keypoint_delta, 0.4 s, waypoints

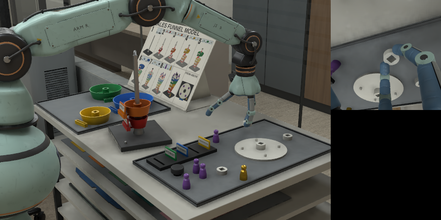R 233 563 1426, 0 100 0, 98 0 -19, 88, tips 0 -112 126, 20 9 149, -20 9 149. Base. Camera 1389, -1 34 94, 100 3 0

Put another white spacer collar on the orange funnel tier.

R420363496522500517479500479t500500500i493499498m508499498 B500500500
